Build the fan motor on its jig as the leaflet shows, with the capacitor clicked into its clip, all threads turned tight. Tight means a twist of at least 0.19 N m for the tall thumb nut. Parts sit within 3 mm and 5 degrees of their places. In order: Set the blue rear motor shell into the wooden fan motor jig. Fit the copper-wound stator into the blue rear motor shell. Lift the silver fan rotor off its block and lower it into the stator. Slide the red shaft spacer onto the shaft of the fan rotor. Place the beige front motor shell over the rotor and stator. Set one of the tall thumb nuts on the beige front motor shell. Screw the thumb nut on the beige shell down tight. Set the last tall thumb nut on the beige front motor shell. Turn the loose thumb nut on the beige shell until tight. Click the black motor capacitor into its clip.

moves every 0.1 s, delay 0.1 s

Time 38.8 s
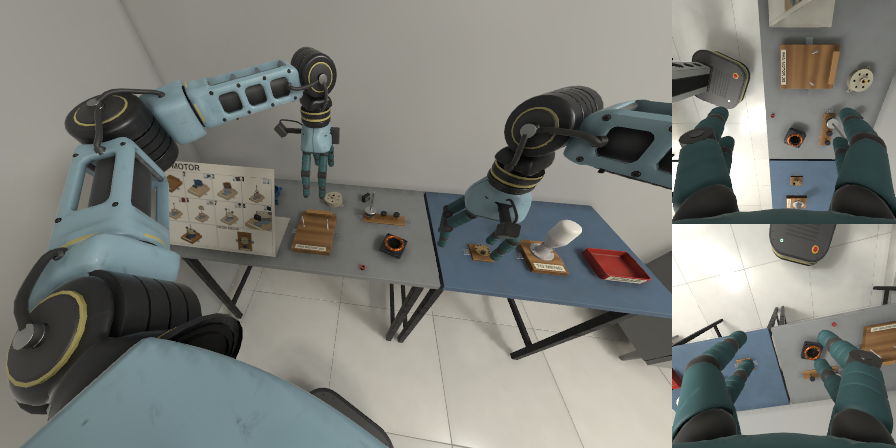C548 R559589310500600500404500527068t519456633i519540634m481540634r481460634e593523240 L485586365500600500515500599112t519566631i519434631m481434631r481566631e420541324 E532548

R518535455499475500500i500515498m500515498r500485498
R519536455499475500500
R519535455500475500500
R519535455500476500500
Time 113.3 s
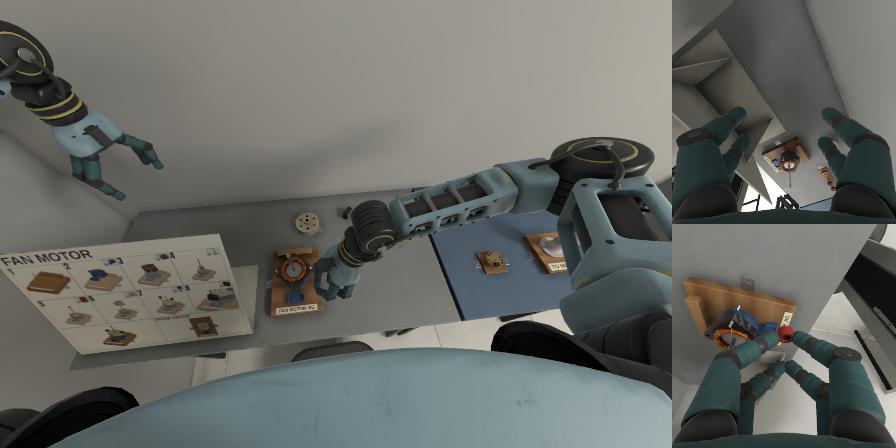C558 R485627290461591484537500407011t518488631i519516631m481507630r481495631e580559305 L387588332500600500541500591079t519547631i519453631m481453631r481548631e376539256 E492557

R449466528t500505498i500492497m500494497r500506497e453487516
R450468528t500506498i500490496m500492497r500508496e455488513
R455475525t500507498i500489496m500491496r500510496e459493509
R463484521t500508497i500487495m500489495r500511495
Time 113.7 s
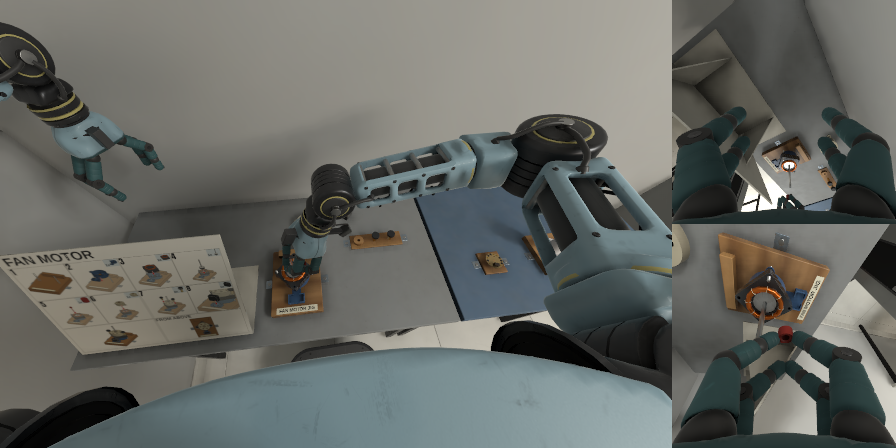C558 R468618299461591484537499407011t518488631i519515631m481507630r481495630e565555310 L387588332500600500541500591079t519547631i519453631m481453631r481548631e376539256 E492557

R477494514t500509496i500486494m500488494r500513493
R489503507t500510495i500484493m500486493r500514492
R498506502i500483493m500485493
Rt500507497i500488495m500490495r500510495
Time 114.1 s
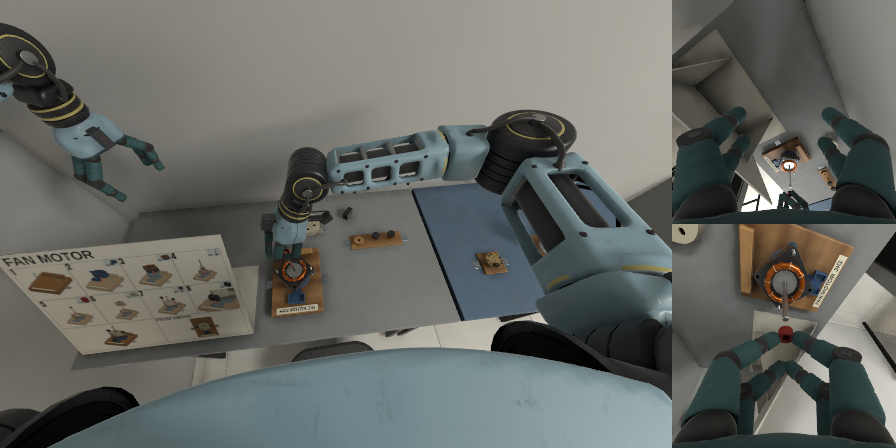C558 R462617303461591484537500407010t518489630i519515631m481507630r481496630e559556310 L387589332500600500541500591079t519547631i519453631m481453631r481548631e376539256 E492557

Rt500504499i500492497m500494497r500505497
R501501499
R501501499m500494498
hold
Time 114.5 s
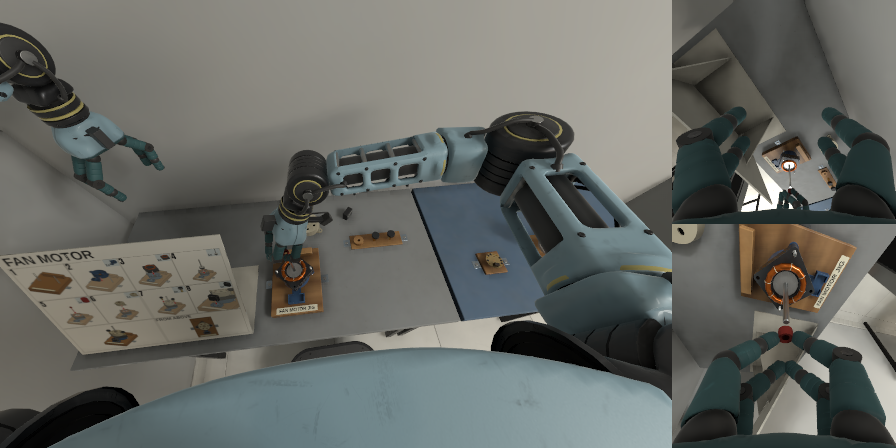C558 R462618303460590484537500407011t518488631i519515631m481507630r481495630e559556311 L387589332500600500541500591079t519547631i519453631m481453631r481548631e376539256 E492557

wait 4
R502499499
hold
hold
hold
R502502499
R502504498
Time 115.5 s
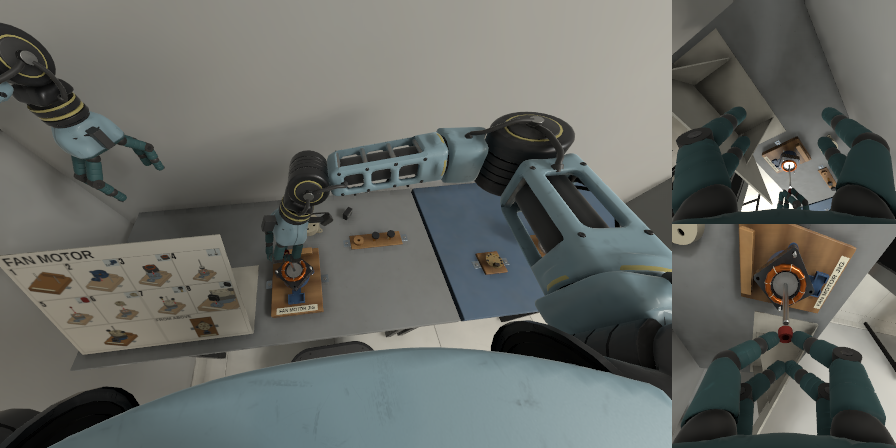C558 R462618303460590484537500407011t518488631i519515631m481507631r481495630e560556310 L387589332500600500541500591079t519547631i519453631m481453631r481548631e376539256 E492557

R502506498
R502506498
R502507499
R501509499
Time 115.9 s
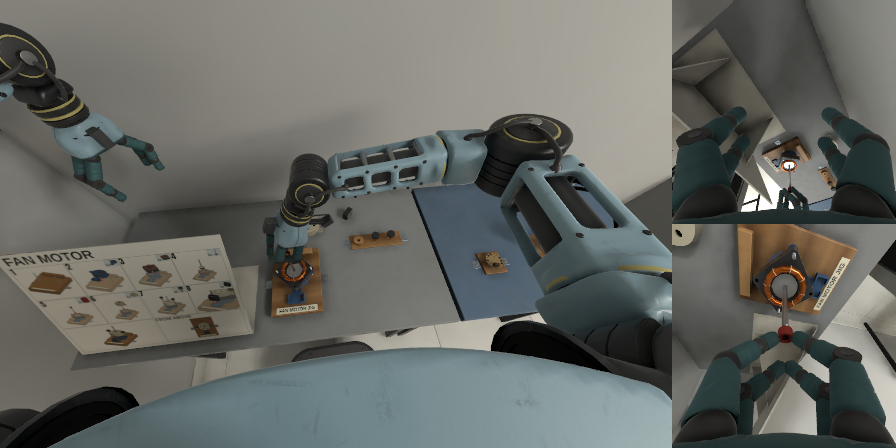C558 R462620303460590484537500407011t518488631i519515631m481507631r481495630e560557310 L387589332500600500541500591079t519547631i519453631m481453631r481548631e376539256 E492557

R501513499
R501518499
R501525499
R501533499
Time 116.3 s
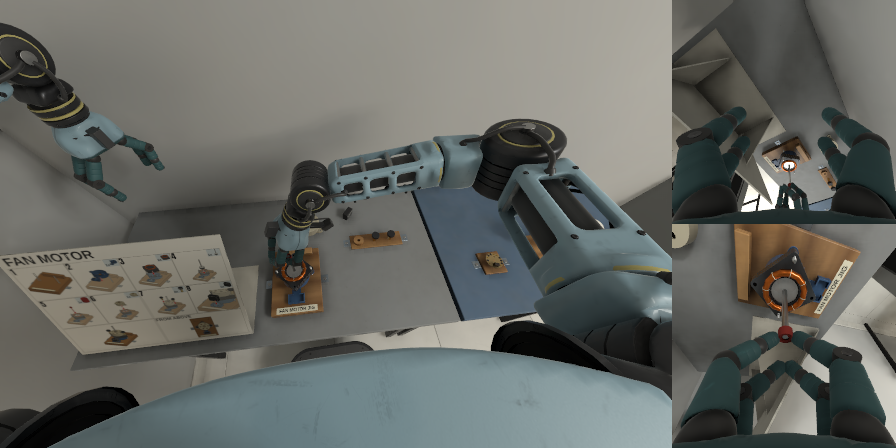C558 R462625303460590484537500407011t518488631i519515631m481507631r481495630e559560310 L387589332500600500541500591079t519547631i519453631m481453631r481548631e376539256 E492557

R501538499
R501540499
R501534499t500506498i500491497m500492497r500508497
R502527499t500508497i500489496m500491496r500510496
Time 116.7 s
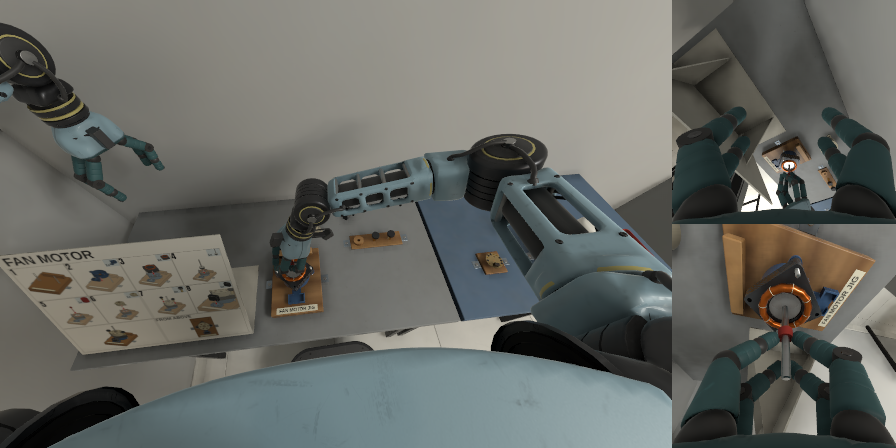C558 R462637303461590484537500407011t518488631i519515631m481507631r481495630e557566309 L387589332500600500541500591079t519547631i519453631m481453631r481548631e376539256 E492557

R502519499t500506498i500491497m500492497r500508497
R502513499t500505498i500492497m500494497r500507497
R501507499
hold
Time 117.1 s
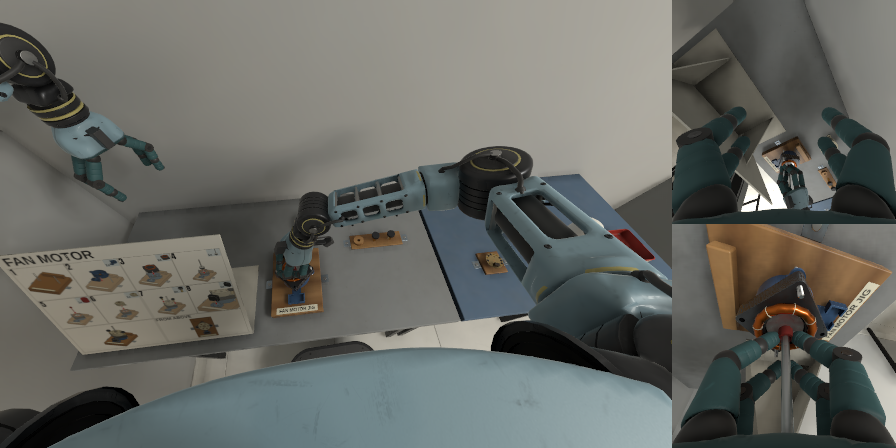C558 R463643303460590484537500407011t518488631i519515631m481507631r481495631e557569309 L387589332500600500541500591079t519547631i519453631m481453631r481548631e376539256 E492557

hold
Rt500504499i500494498m500495498r500506498 L510505501
Rt500501499i500498499m500498499r500502499 L521511504
Rt500499500i500501500m500501500r500499500 L536521507
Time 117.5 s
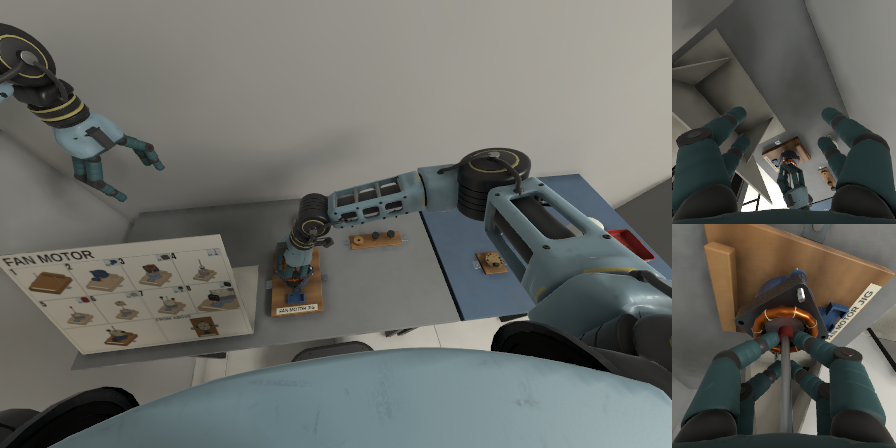C557 R462644303460591484537500407011t518488631i519516631m481507630r481495631e557569309 L388589332500600500541500591079t519547631i519453631m481453631r481548631e376539257 E492557

Rt500497500i500503500m500503500r500497500 L548528509
Rt500495500i500506500m500505500r500495500 L556533510
R501498499t500494500i500507500m500508500r500489500 L559535510
R501486499t500494500i500507500 L561535511
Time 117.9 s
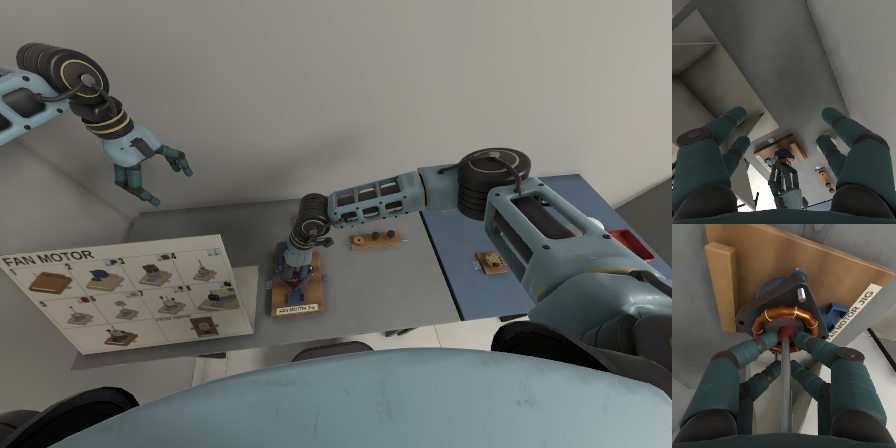C558 R462644303460591484537500407017t518485631i519518630m481511631r481492631e557569309 L403599336500600500541500591079t519547631i519453631m481453631r481548631e380541264 E492557

R501471499t500494501i500507501m500505500 L560535511e524507531
R503454500m500503500e507475505 L561535511e528508532
R508446502500499498500t500494500i500506500m500509500r500491500 L560535510e531509533
R522449509501497496500i500501500r500492500 L561535511
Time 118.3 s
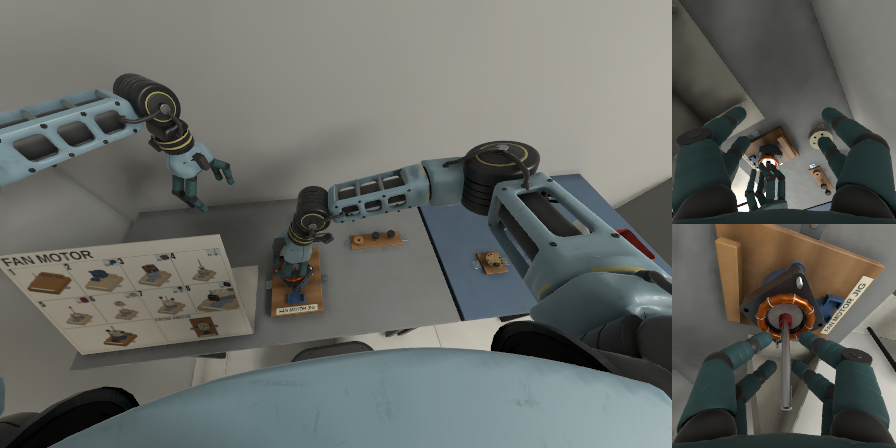C558 R463634303460591485536500407029t518479631i519524631m481517631r481483631e559562310 L423610340500600500541500591079t519547631i519453631m481453631r481548631e388543274 E492557

R537460516502495494500t500497500 L560536511
R550475522503493493500 L560536511
R557485526504493492500 L561536511
R560491528504493491500 L561536511
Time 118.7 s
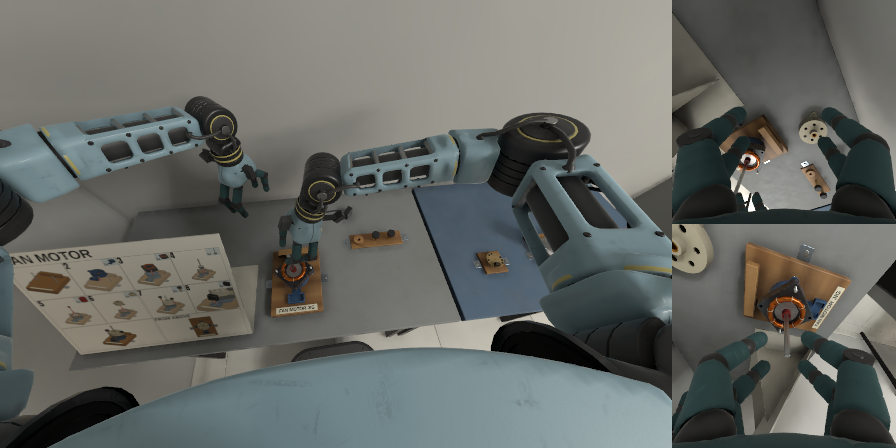C558 R474621309467593485541501409034t518475631i519525631m481524631r481476631e569554309 L442622344500600499541501591079t519547631i519453631m481453631r481548631e401548284 E492557

R561493528504492490500 L560536511
R561494528504492490500 L556536510
R561494528505492490500 L552536509
R560494528505493491500 L542536507
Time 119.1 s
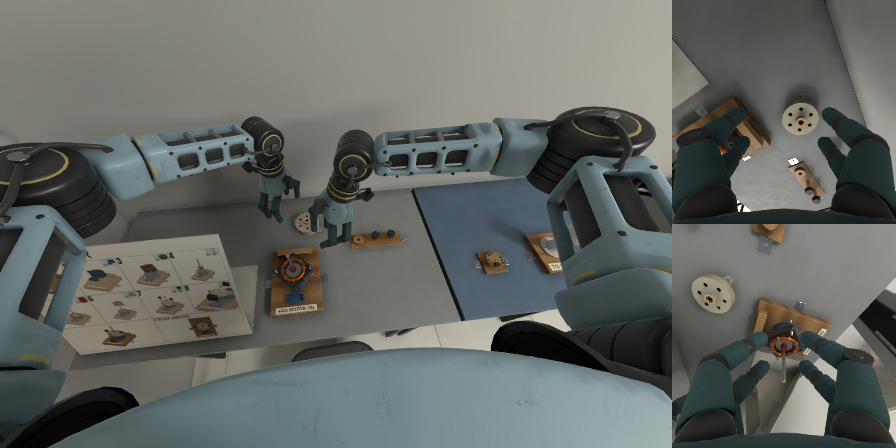C558 R494619318477597488549500413034t518475631i519525631m481525631r481475631e580551305 L461634347500600499541501591079t519547631i519453631m481453631r481548631e417556291 E492557

R560494527505493491500 L530534505
R560496527505493491500 L517528503
R557498526506493491500e524492485 L507520501
R544506520505494492500 L501511500
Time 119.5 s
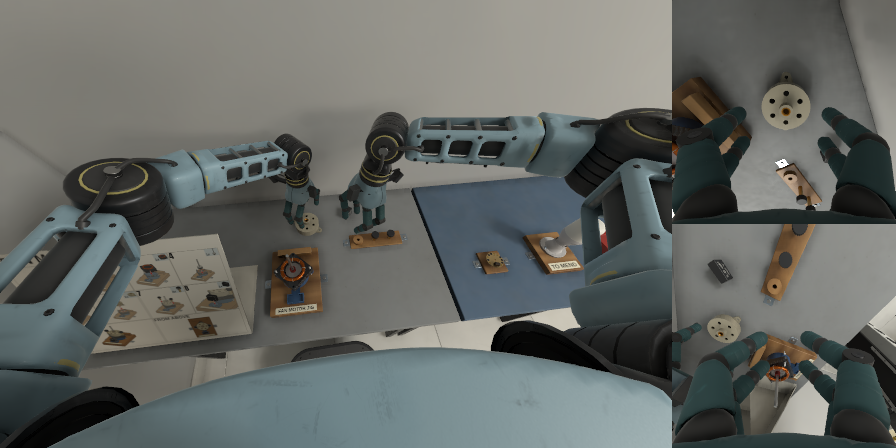C558 R513617327487599492555501417034t518475631i519525631m481525631r481475631e590549300 L471644349500600499541501591079t519547631i519453631m481453631r481548631e426563293 E492557

R529514513 L499505499
R515514506
L498501499
hold
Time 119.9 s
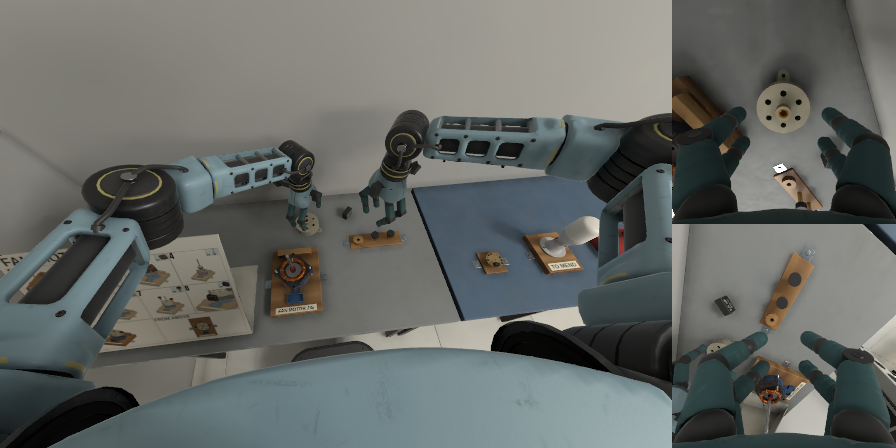C558 R523621332492600495559500419034t518475631i519525631m481525631r481475631e592550298 L471647350500600500541500591079t519547631i519453631m481453631r481548631e427564293 E492557

hold
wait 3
R498499499
R497499499
hold
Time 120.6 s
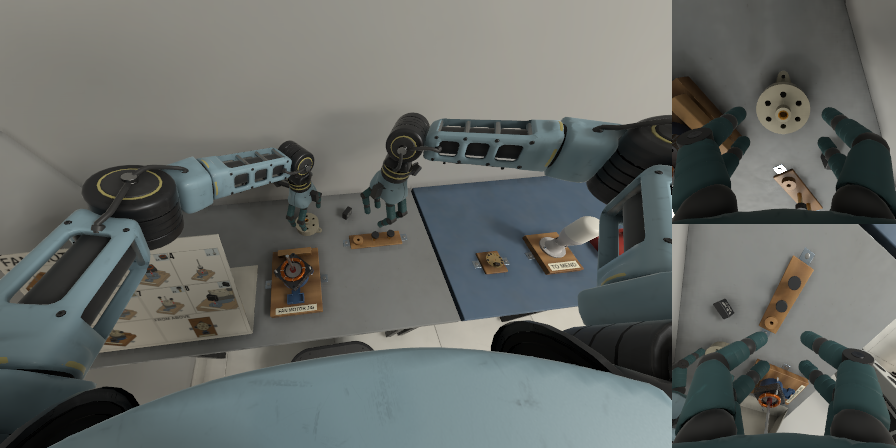C558 R523621332493600495559500419034t518475631i519525631m481525631r481475631e592550298 L471647350500600500541500591079t519547631i519453631m481453631r481548631e427564293 E492557

hold
hold
hold
L498504498
L497508499
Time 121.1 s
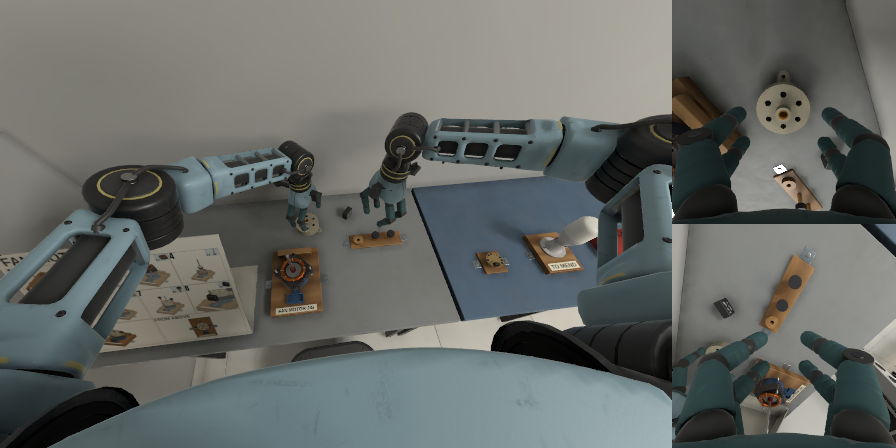C558 R523621332493600495559500419034t518475631i519525631m481525631r481475631e592550298 L471647350500600500541500591079t519547631i519453631m481453631r481548631e427564293 E492557

L497512499
L497513499
L498515499
L499517498
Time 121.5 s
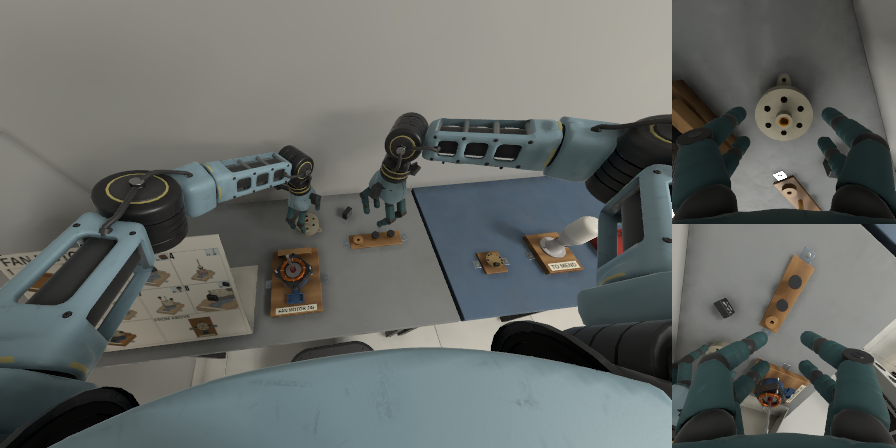C558 R523621332493600495559500419034t518475631i519525631m481525631r481475631e592550298 L470652350500600500541500591079t519547631i519453631m481453631r481548631e428567292 E492557

L499519498
L499519498
L499517498
L500513499
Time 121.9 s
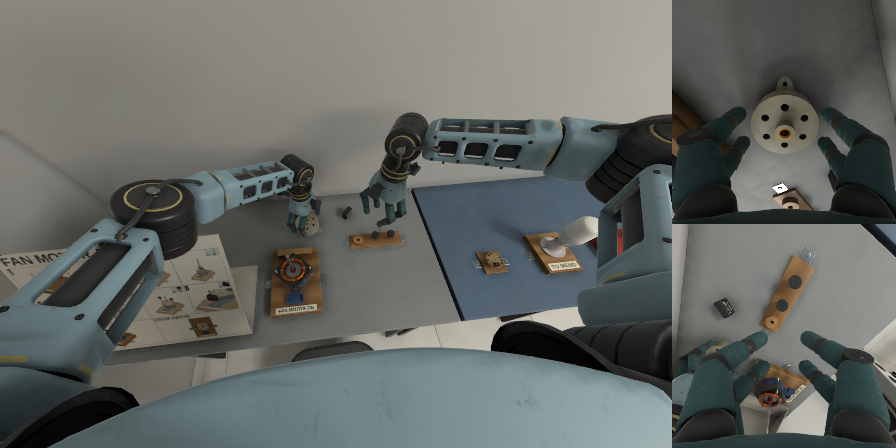C558 R523621332493600495559500419034t518475631i519525631m481525631r481475631e592550298 L470658350500600500541500591079t519547631i519453631m481453631r481548631e431571291 E492557

L500508499
L499504499
hold
Lt500495500i500504500m500506500r500495500
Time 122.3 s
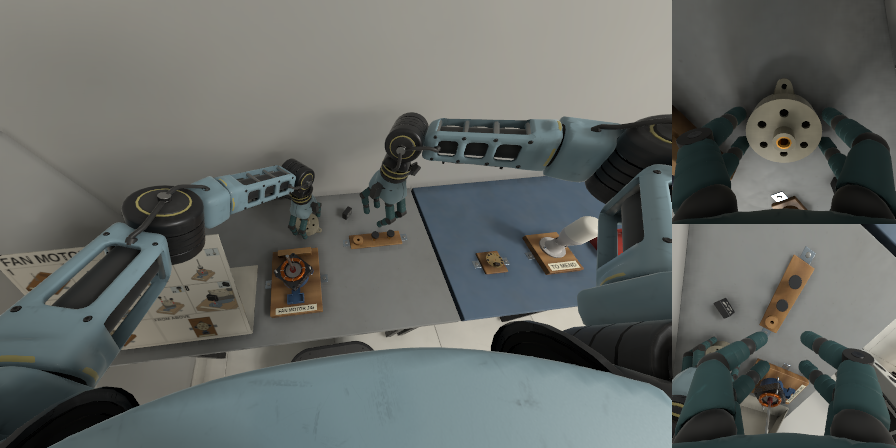C558 R523621332493600495559500419034t518475631i519525631m481525631r481475631e592550298 L470660350500600500541500591079t519547631i519453631m481453631r481548631e432572291 E492557

hold
Lr500495500
Lt500495500i500504500m500505500r500495500
Lt500495500i500504500m500506500r500495500
Li500504500m500501500r500499500
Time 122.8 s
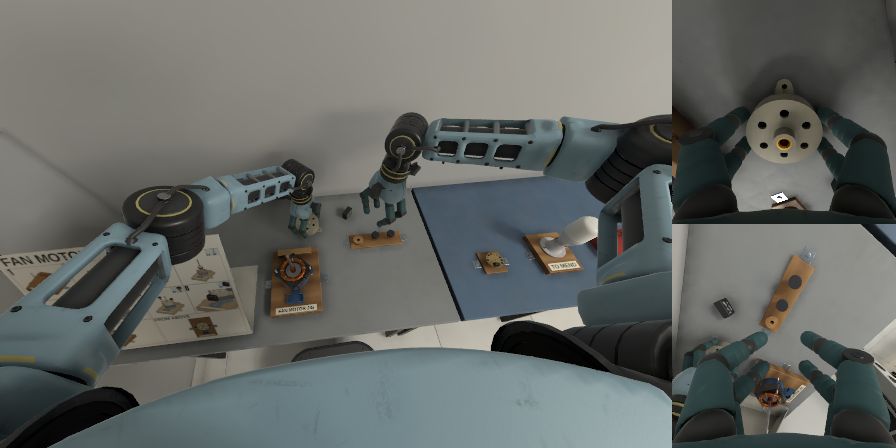C558 R523621332493600495559500419034t518475631i519525631m481525631r481475631e592550298 L470660350500600500541500591067t519541631i519457631m481458631r481542631e432572291 E492557

Lt500501500i500504500r500501500
Lt500496500i500505500m500507500r500494500
Lt500487499i500518498m500521498r500479498
Lt500478496i500530494m500533494r500467494
L500498498t500476495i500534492m500536492r500464492
L500494498
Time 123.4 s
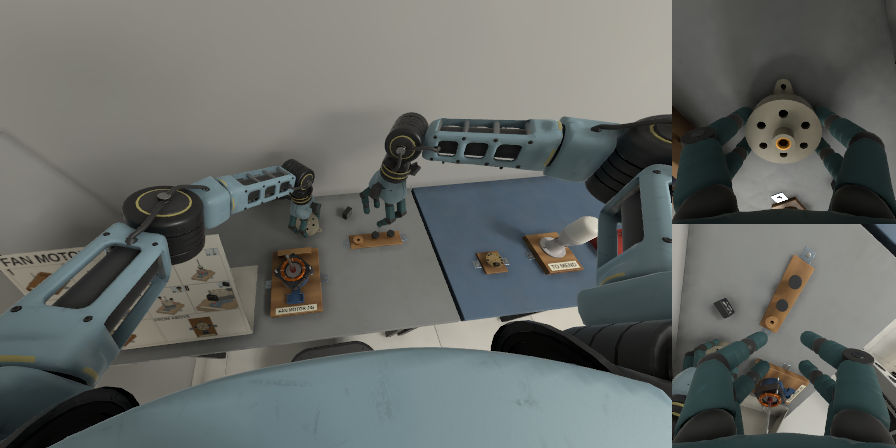C558 R523621332493600495559500419034t518475631i519525631m481525631r481475631e592550298 L470660350500600500541500591062t519538631i519460631m481459631r481539631e432572291 E492557

L499488498t499479496i500534492m500537491
L499483499
L498480499
L499480498
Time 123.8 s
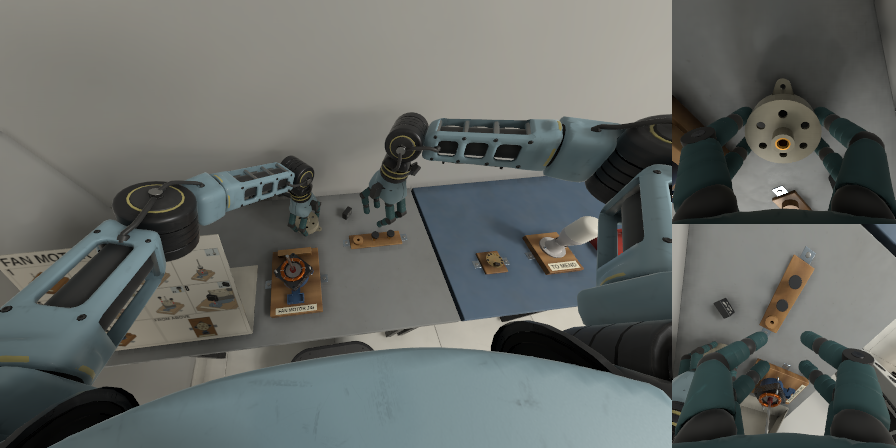C558 R523621332493600495559500419034t518475631i519525631m481525631r481475631e592550298 L470657350500600500541500591061t519538631i519460631m481459631r481539631e431571291 E492557

L499482498
L499487498
hold
hold
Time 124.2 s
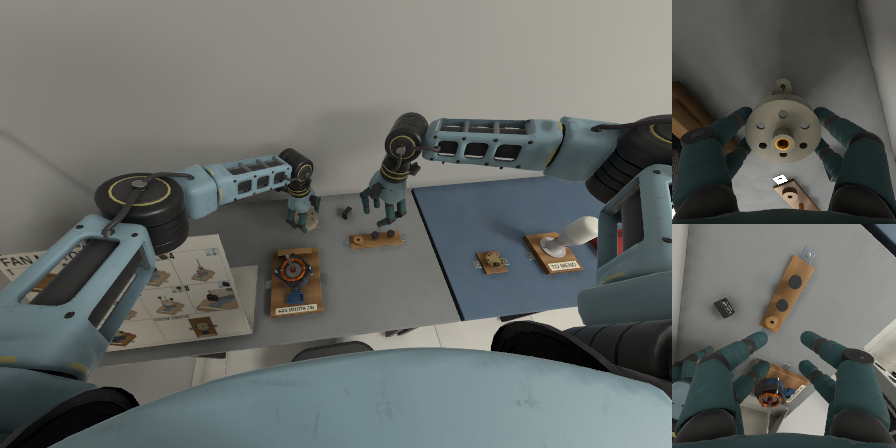C558 R523621332493600495559500419034t518475631i519525631m481525631r481475631e592550298 L470652350500600500541500591061t519538631i519460631m481459631r481539631e428567292 E492557

hold
hold
L499484493500496500500
L498468485500492500500
L497452475500487500500m500536492
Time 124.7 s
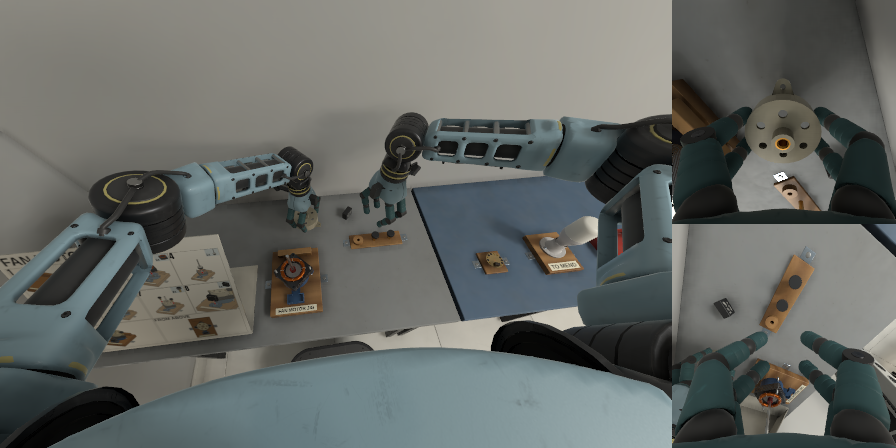C558 R523621332493600495559500419034t518475631i519525631m481525631r481475631e592550298 L470649349500600500539500592061t519538631i519460631m481459631r481539631e427566292 E492557

L496446465500485500500
L495444458499484500500e462460493
L495445453499483500500e463460488
L495449449499483500500
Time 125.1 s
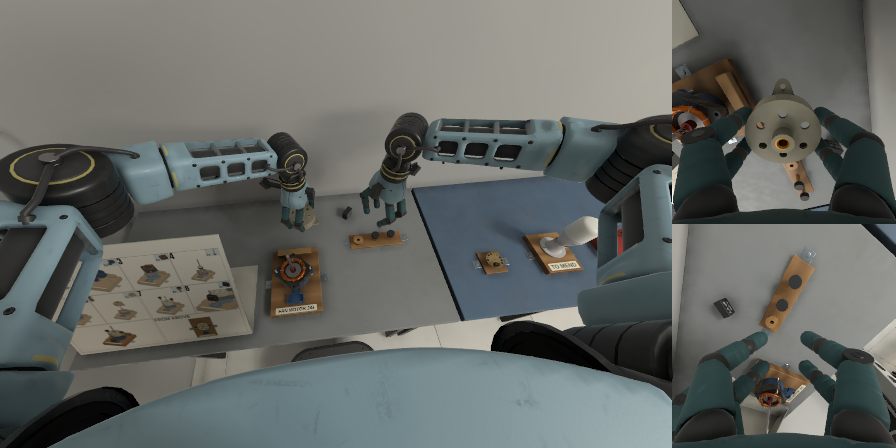C558 R523622332493600495559500419034t518475631i519525631m481525631r481475631e592550298 L469630336500600501521499598061t519538631i519460631m481459631r481539631e412551290 E492557

L494454444499483500500
L494463439499483500500
L493473435498483500500
L494486439498485500500
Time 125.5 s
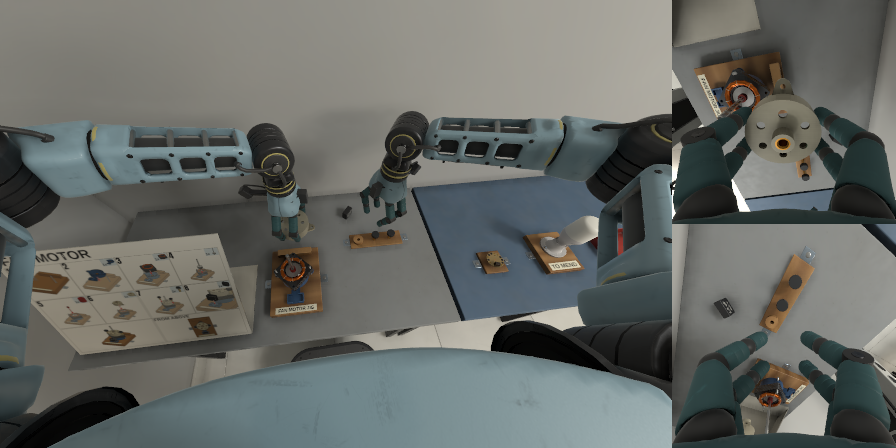C558 R523621332493600495559500419034t518475631i519525631m481525631r481475631e592550298 L467617318500600501502499600061t519538631i519460631m481459631r481539631e401541284 E492557

L494497447498487500500
L496505465
L498509480
L500508492
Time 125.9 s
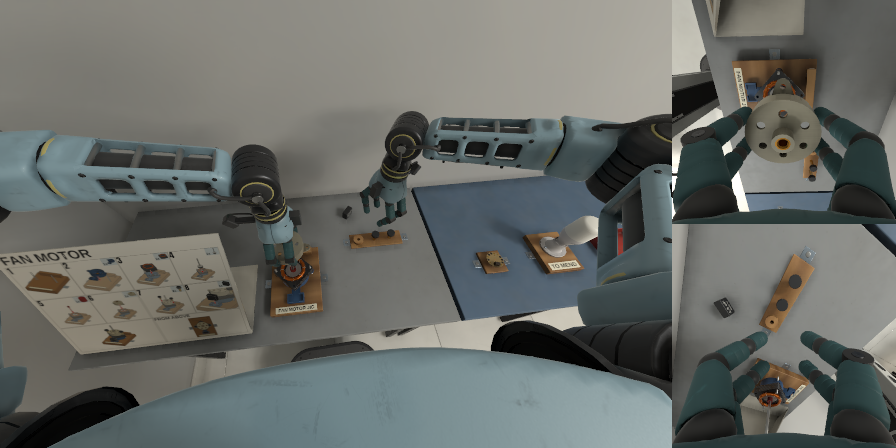C558 R523621333493600495559500419034t518475631i519525631m481525631r481475631e592550299 L466617305500600500491500600061t519538631i519460631m481459631r481539631e396540281 E492557

L500506497
hold
hold
L500500499
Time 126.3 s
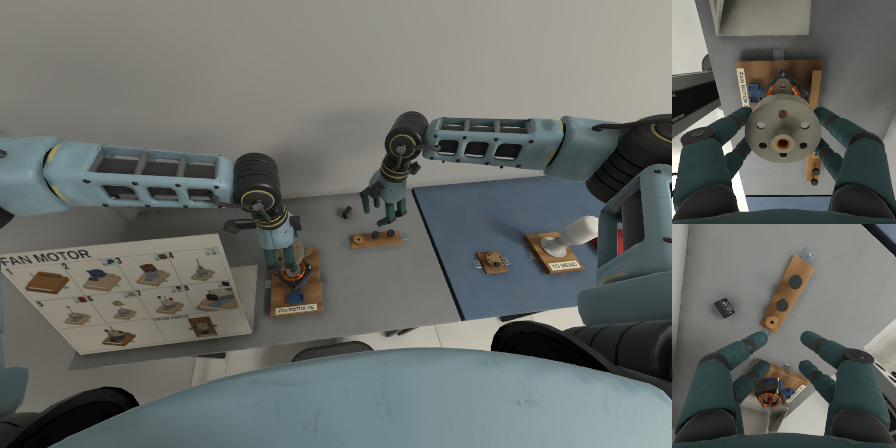C558 R523621332493600495559500419034t518475631i519525631m481525631r481475631e592550298 L466619304500600500491500600061t519538631i519460631m481459631r481539631e396541281 E492557

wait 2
L500504499
L499507498500499500500
L498511498i501534492m501537491r501466491
L498511498
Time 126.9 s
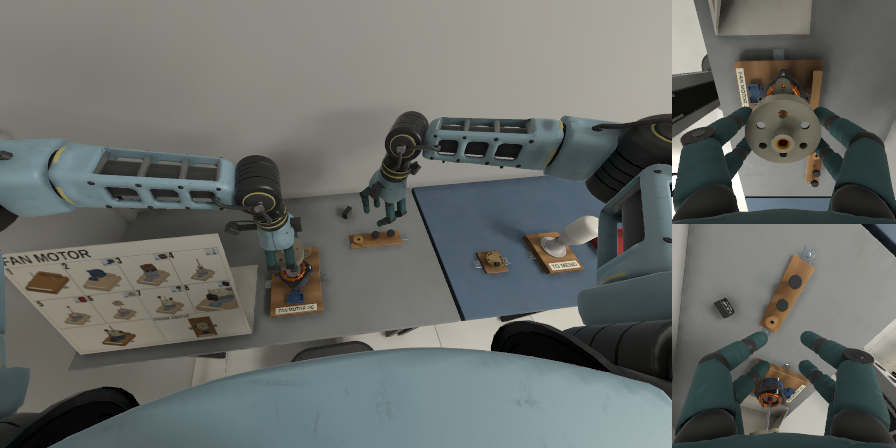C558 R523621332493600495559500419034t518475631i519525631m481525631r481475631e592550298 L466621304500600499490501599061t519538631i519460631m481459631r481539631e396542281 E492557

L498512499
L499512499i501534492m501536492r501467492
L500511499
L500510499e502502502
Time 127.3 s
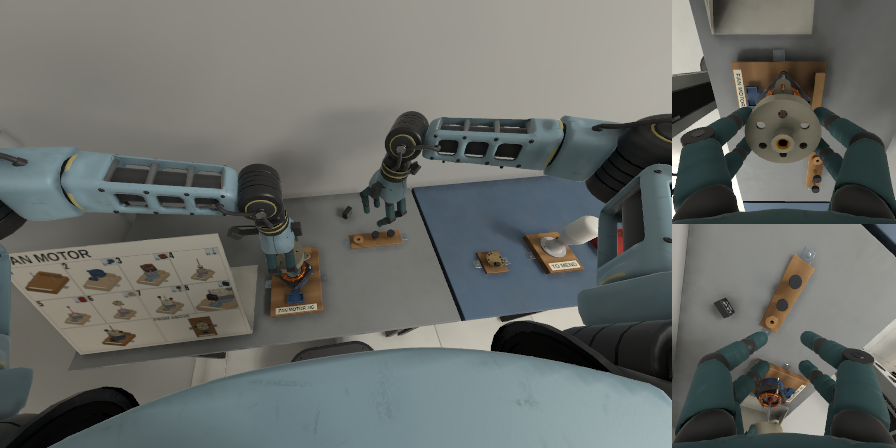C558 R523621332493600495559500419034t518475631i519525631m481525631r481475631e592550298 L465625304500600499490501599061t519538631i519460631m481459631r481539631e397544282 E492557

L500511498
L499514498
L500520498i501534491m501536491r501467491
L500525499i501534491m501536491r501467491
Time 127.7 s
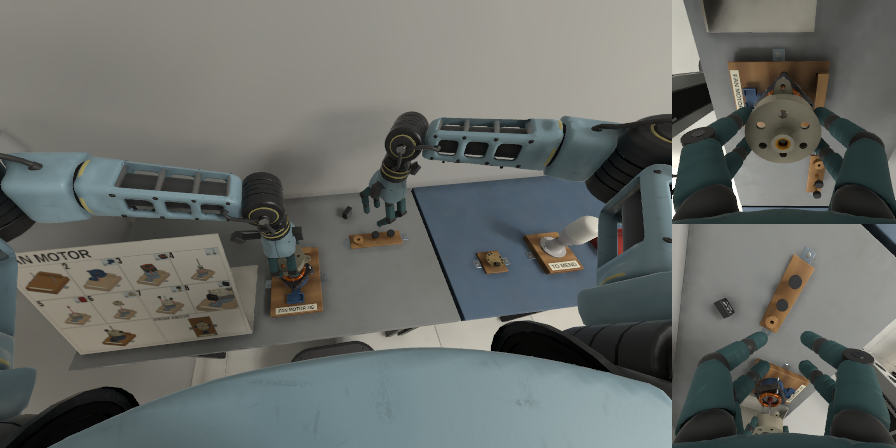C558 R523621332493600495559500419034t518475631i519525631m481525631r481475631e592550298 L465630304500600499490501599061t519538631i519460631m481459631r481539631e398546283 E492557

L500528499i501534491m501536491r501467491
L500527499i501534492m501536491r501467492
L499522499i501534492m501536491r501467492
L499517499i501534492m501536491r501467492
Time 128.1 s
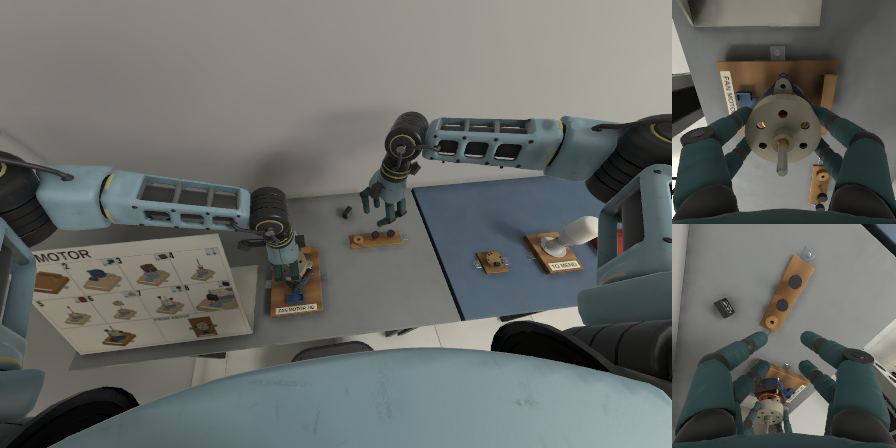C558 R523621332493600495559500419034t518475631i519525631m481525631r481475631e592550298 L465639304500600499490501599061t519538631i519460631m481459631r481539631e399551284 E492557

L500513499i501534492m501536491r501467491
L500510499i501534492m501536491r501467491
L500509499i501534492m501536491r501467492
L500508499i501534492m501536491r501467492
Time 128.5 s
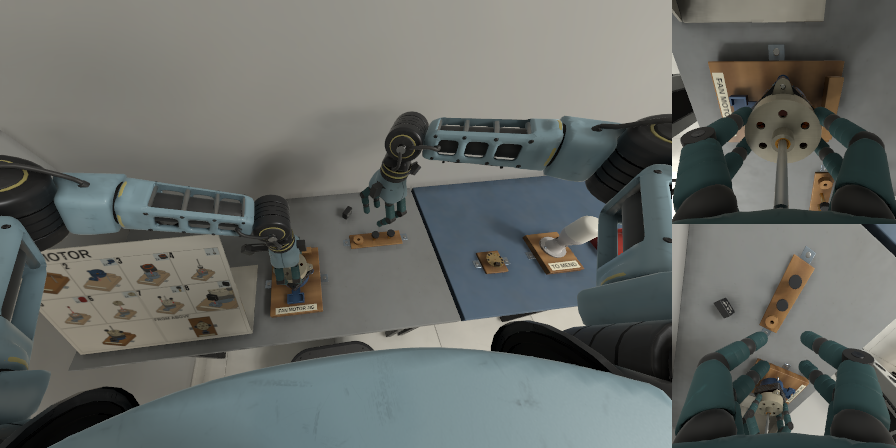C558 R523621332493600495559500419034t518475631i519525631m481525631r481475631e592550298 L465643304500600499490501599061t519538631i519460631m481459631r481539631e400553284 E492557

Li501534492m501536491r501467492
Li501534492m501536492r501467492
Li501534492m501536492r501467492
Li501534492m501536492r501467492
Li501534492m501536492r501467492
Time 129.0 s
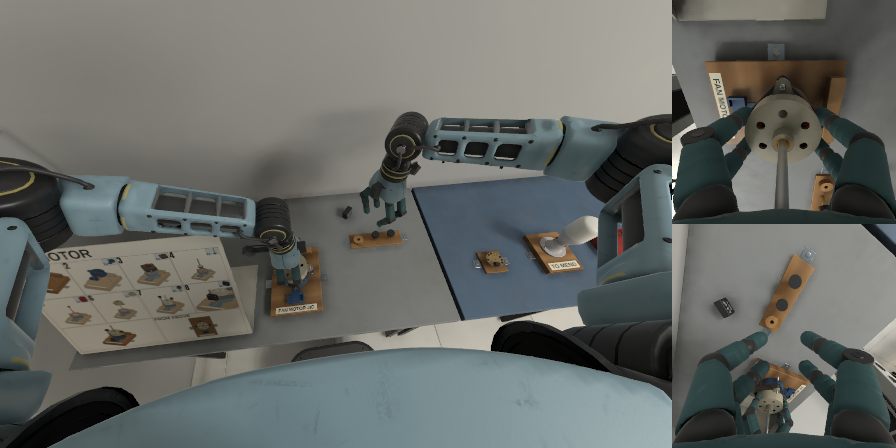C557 R523621333493600495559500419034t518475631i519525631m481525631r481475631e592550299 L465644304500600500490500599062t519538631i519460631m481459631r481539631e400554285 E492557

Li501534492m501536491r501467491
L500502499t499489499i501518498m501519498r501483498
Lt500499500i500499500m500500501r500500501
Lt500502500i500498500m500498500r500502500
Lt500504500i500496500m500496500r500504500
Lt500508500i500494500m500494500r500506500
Lt499508500i500494500m500494500r500506500
Lt499505500i500497500m500498500r500503500
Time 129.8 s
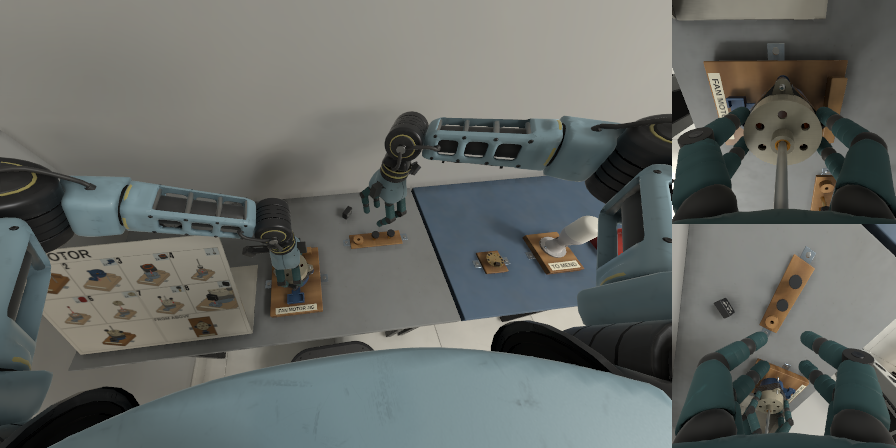C558 R523621332493600495559500419034t518475631i519525631m481525631r481475631e592550298 L465644304500600499490501599073t519544631i519455631m481454631r481544631e400554285 E492557

Lt499501500i500499500m500501500
Li500501500
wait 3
L499491499
L499476499
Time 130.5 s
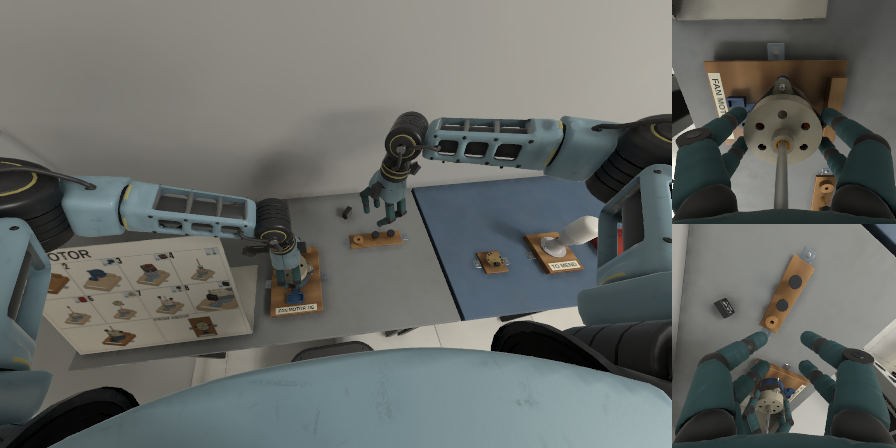C558 R523621332493600495559500419034t518475631i519525631m481525631r481475631e592550298 L465644304500600499490501599077t518547631i519453631m481453631r481546631e400554285 E492557

L499458499e492475495
L498443498
L493434499
L485432500
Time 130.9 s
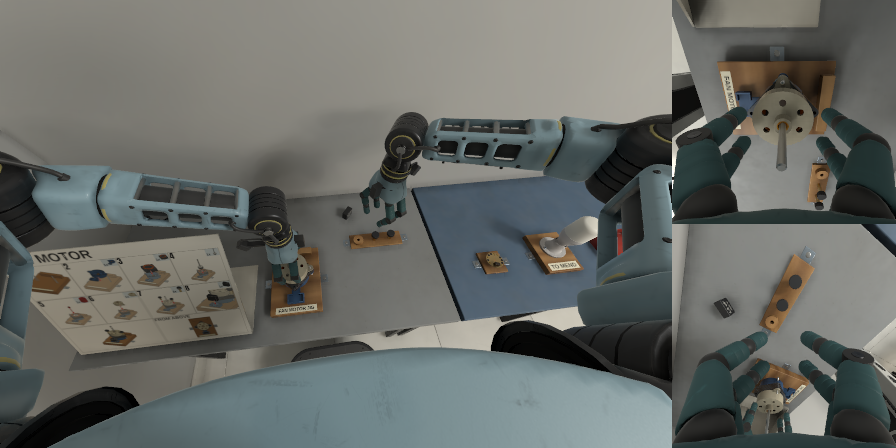C558 R523622332493600495559500419034t518475631i519525631m481525631r481475631e592550298 L465631304500600500490500599077t518547631i519453631m481453631r481546631e397545282 E492557

L474435501
L463441502
R499507499 L452449503
R498522498 L443457504500499500500
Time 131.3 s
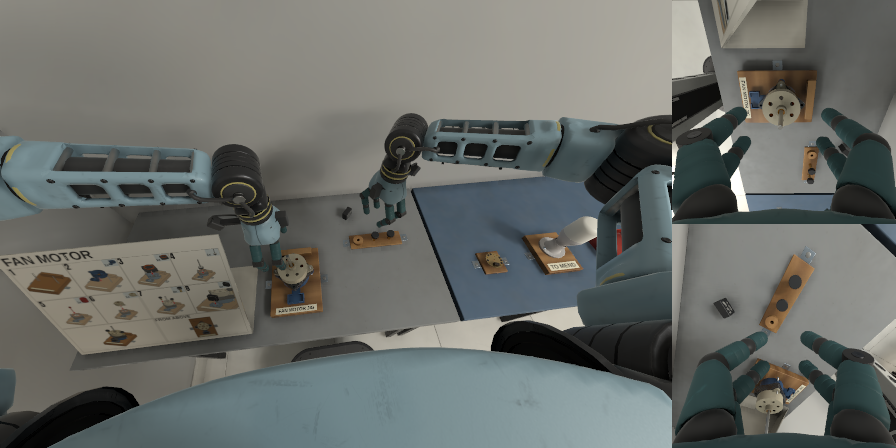C558 R523622332493600495559500419034t518475631i519525631m481525631r481475631e592550299 L456611305500600500490500599077t518547631i519453631m481453631r481546631e387538272 E492557

R498537498 L437465505
R498547499 L434470505
R499547499500499500500 L433473505
R500543499 L432474505
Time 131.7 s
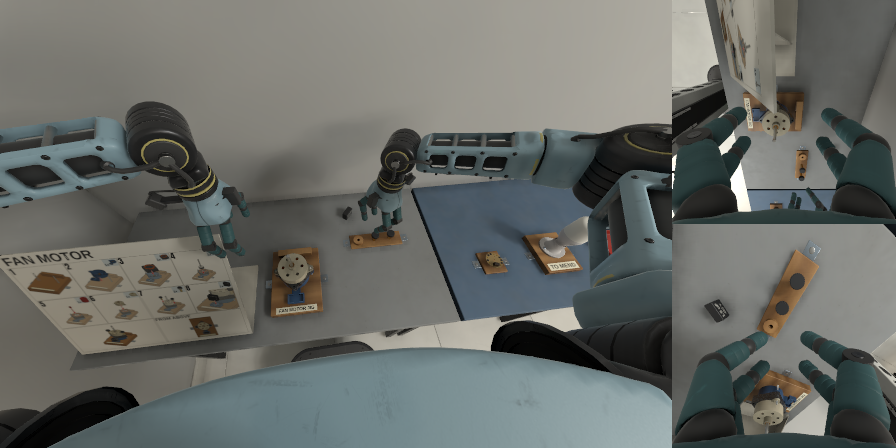C558 R522634332493600494559500419034t518475631i519525631m481525631r481475631e589556300 L437599307501600500489500599077t518547631i519453631m481453631r481546631e376538256 E492557

R500533498 L432474505
R501523498501500500500 L433475505e488504468
R500513498 L441477504
R501507499 L455483503
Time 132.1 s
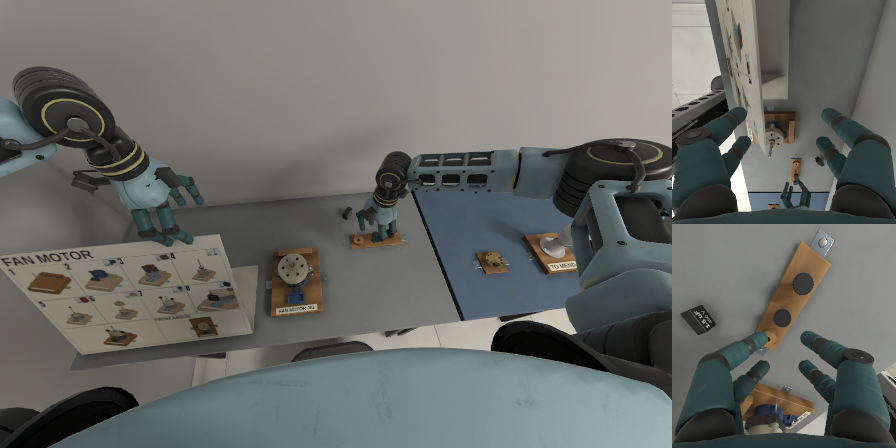C558 R522644332493600494560500420034t518475631i519525631m481525631r481475631e588560301 L415590309501600500489500599077t518547631i519453631m481453631r481546631e371540244 E492557

L471489501
R501501500 L485494500
hold
R501500499
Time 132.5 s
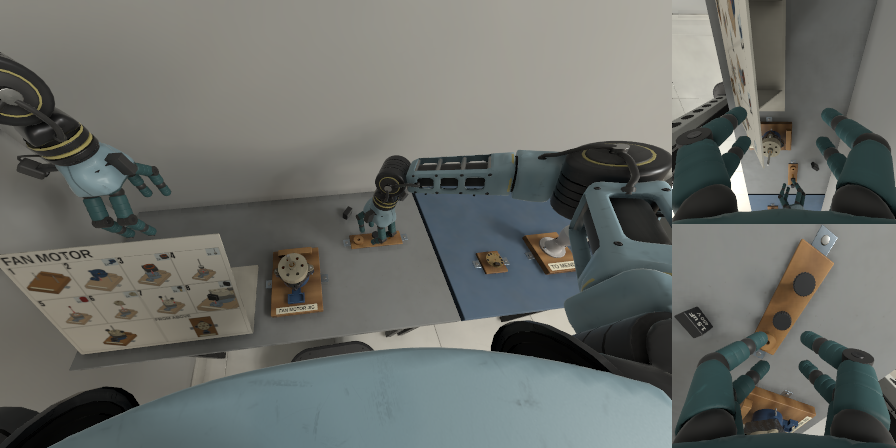C558 R522645332493600495560500420034t518475631i519525631m481525631r481475631e588560301 L405587310501600500489500599077t518547631i519453631m481453631r481546631e370541242 E492557

L501499499500500501500
hold
R500500499
hold
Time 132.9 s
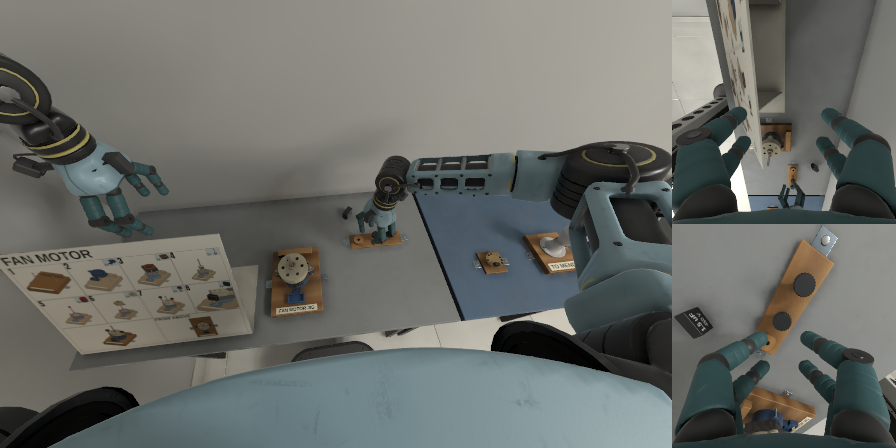C558 R522646332493600495560500420034t518475631i519525631m481525631r481475631e588560301 L405586310500600500489500599077t518547631i519453631m481453631r481546631e370540242 E492557

hold
L500500499
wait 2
R502500499
hold
L501499499
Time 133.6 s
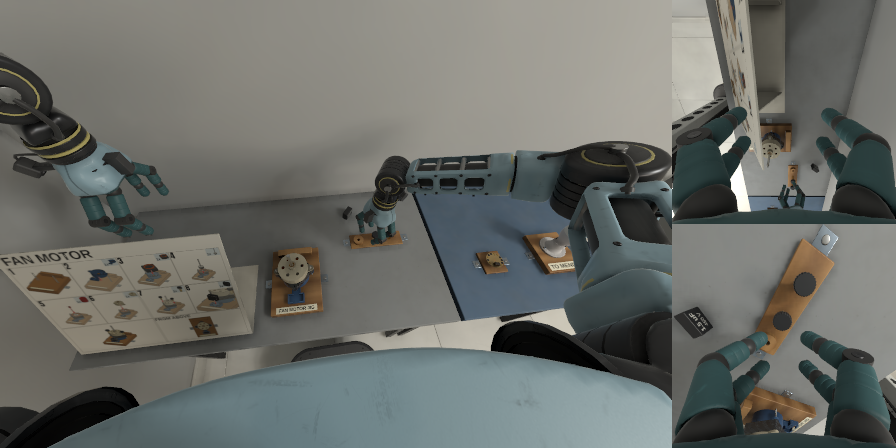C558 R522646332493600495560500420034t518475631i519525631m481525631r481475631e588560301 L405587310500600500489500599077t518547631i519453631m481453631r481546631e370540242 E492557

hold
hold
R502504500
R503508502
R503512502
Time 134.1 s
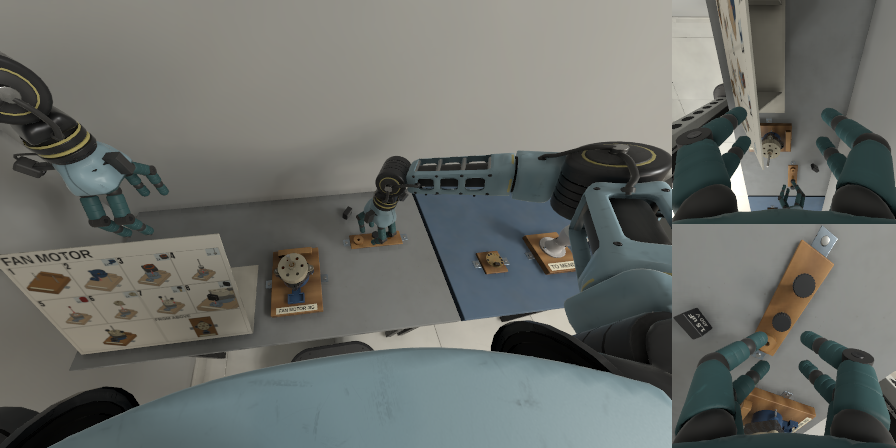C558 R523646332493600495560500420034t518475631i519525631m481525631r481475631e588560301 L405587310500600500489500599077t518547631i519453631m481453631r481546631e370540242 E492557

R502514502
R501514501
R501514500
R501513499
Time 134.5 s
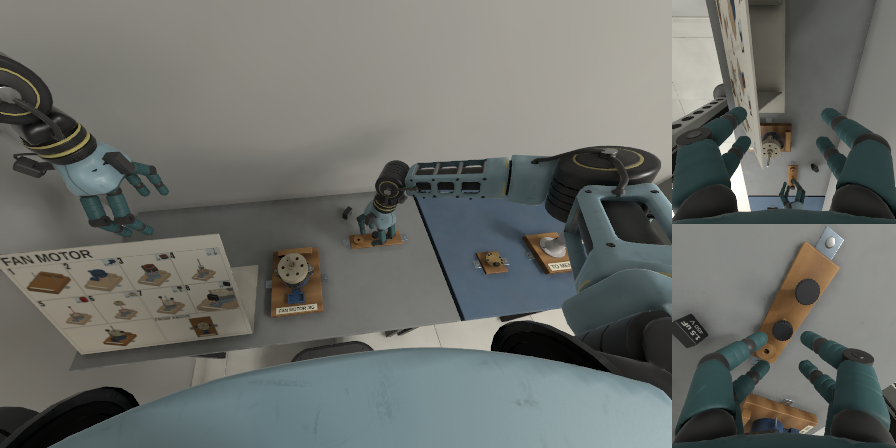C558 R523651333493600495560500420034t518475631i519525631m481525631r481475631e586563301 L405587310500600500489500599077t518547631i519453631m481453631r481546631e370540242 E492557

R501510499
R501506499
hold
R500501499
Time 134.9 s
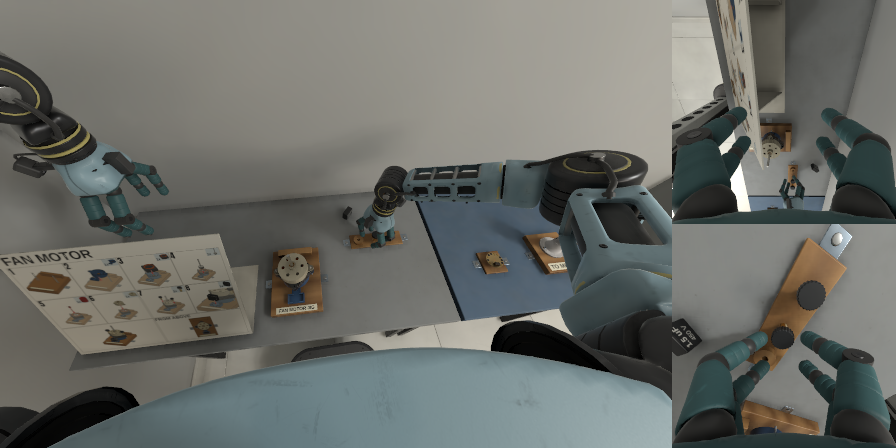C558 R523654333493600495560500420034t518475631i519525631m481525631r481475631e586564301 L405587310500600500489500599077t518547631i519453631m481453631r481546631e370540242 E492557

Rt500505500i500495500m500495500r500505500
Ri500490500m500490500
Rt500505500m500496500r500505500
Rt500505500i500496500m500495500r500505500
